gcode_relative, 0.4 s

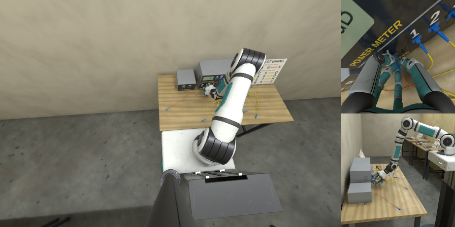R 647 -216 51, 74 0 -67, -67 4 -74, 33, tips 0 -18 146, 9 0 147, 17 22 141, -16 22 141, -8 0 146. Base. Camera 3 181 950, 41 -3 -91, -8 -100 0

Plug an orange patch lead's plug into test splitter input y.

G91 G1 X4.2 Y-0.1 Z-0.1 A-0.2 B-9.7 C0.0 S28.8
M100 (thumb) 0.0 5.5 0.9
